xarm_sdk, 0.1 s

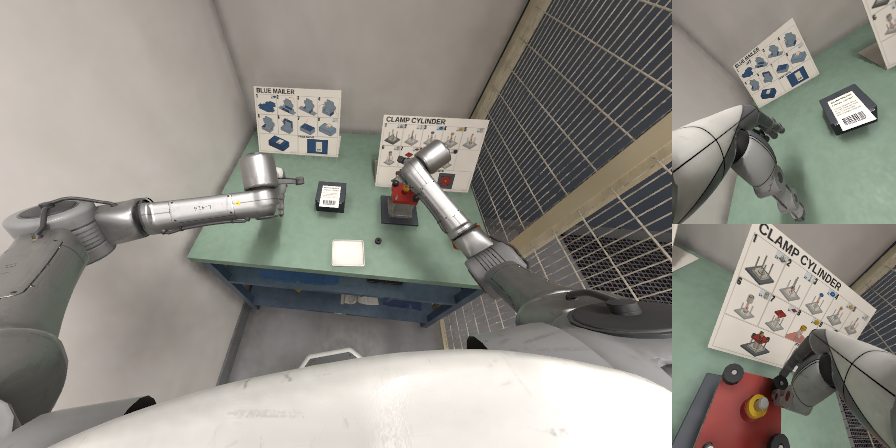R 707 -415 137, 0 2 -100, 83 -56 -1, 9, tips 16 33 134, 17 69 135, 7 47 72, -11 44 63. L 643 81 208, 0 0 -100, -100 0 0, 104, tips 9 10 133, 25 -112 135, 6 -113 135, -11 -113 131. Base. Camera 129 -12 755, 57 -9 -82, -16 -99 0
right.set_servo_cartesian([707.0, -414.9, 136.6, -179.5, -0.8, 55.7])
right.set_gripper_position(76)
right.move_thumb(15.6, 32.6, 134.0)
right.move_index(17.1, 68.9, 135.3)
right.move_middle(7.0, 47.4, 72.2)
right.move_ring(-10.5, 44.1, 63.4)
left.set_servo_cartesian([643.0, 81.3, 208.4, 179.9, 0.1, -90.0])
left.set_gripper_position(850)
left.move_thumb(8.8, 9.9, 133.1)
left.move_index(24.9, -112.5, 134.8)
left.move_middle(6.5, -112.5, 135.3)
left.move_ring(-11.4, -113.2, 131.3)
base.move(0.0, 0.0, 0.0)

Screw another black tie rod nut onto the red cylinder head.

right.set_servo_cartesian([707.7, -414.8, 137.9, -180.1, 0.0, 32.7])
right.set_gripper_position(0)
right.move_thumb(16.6, 45.0, 130.5)
right.move_index(18.7, 56.0, 131.8)
right.move_middle(7.0, 47.4, 70.2)
right.move_ring(-10.5, 44.6, 61.5)
left.set_servo_cartesian([642.9, 81.3, 208.4, 179.9, 0.0, -90.0])
